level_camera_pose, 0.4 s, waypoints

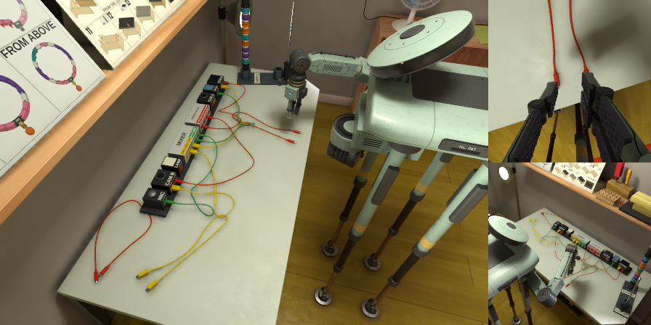R 202 847 1076, -1 100 0, 59 1 80, 30. Base. Camera 984, 0 73 68, 100 1 0
R551712519499600500559501580030 B500500500

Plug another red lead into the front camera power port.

R560727524500600500534500594030
